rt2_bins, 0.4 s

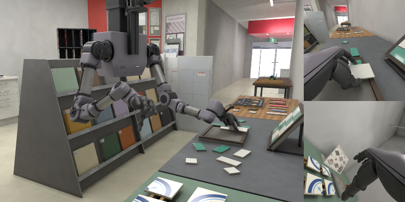R 546 -352 225, 56 -56 -61, 69 -8 72, 96, tips 15 -12 123, 26 105 124, 5 106 125, -16 106 122, -40 102 103. L 607 366 51, 51 28 -81, 37 -93 -9, 27, tips 15 -18 124, 23 -75 126, 5 -45 63, -12 -43 56, -28 -40 51. Base. Camera 1179 -1015 467, -66 73 -18, 74 67 1

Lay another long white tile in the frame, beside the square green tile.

0 128 128 128 128 128 128 0 128 128 128 128 128 128 128 128 128 128 128 128 128 128 128 118 122 127 126 127 128 223 128 128 128 128 128 128 128 128 128 128 128 128 128 128 128 128 128 128
